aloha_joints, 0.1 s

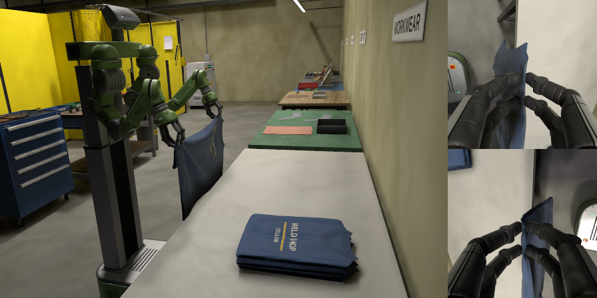R joints 20 -40 85 90 126 150 -78, 439 -291 1080, 38 1 -93, -93 -1 -38, 1, tips 18 -6 147, 18 11 147, -18 10 147, -18 -6 147. L joints 22 -39 84 89 126 151 -79, 436 308 1080, 37 1 -93, 93 2 38, 1, tips 18 9 147, 18 -8 146, -18 -8 146, -18 8 147. Torso joints 761. Base. Camera 1025 -1574 1448, -27 92 -28, 96 27 -5
[0.393, -0.679, 1.473, 1.559, 2.200, 2.631, -1.377, 0.01, 0.018, 0.009, 0.147, 0.018, -0.008, 0.146, -0.018, -0.008, 0.146, -0.018, 0.008, 0.147, 0.347, -0.691, 1.477, 1.566, 2.205, 2.626, -1.359, 0.00, 0.018, -0.006, 0.147, 0.018, 0.011, 0.147, -0.018, 0.010, 0.147, -0.018, -0.006, 0.147, 0.761, 0.000, 0.000, 0.000]

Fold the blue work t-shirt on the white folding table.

[0.393, -0.678, 1.488, 1.549, 2.188, 2.647, -1.389, 0.00, 0.018, -0.016, 0.133, 0.018, 0.027, 0.124, -0.018, 0.025, 0.125, -0.018, -0.027, 0.124, 0.347, -0.698, 1.502, 1.550, 2.201, 2.631, -1.361, 0.00, 0.018, 0.019, 0.132, 0.018, -0.025, 0.125, -0.018, -0.026, 0.124, -0.018, 0.028, 0.123, 0.737, 0.000, 0.000, 0.000]
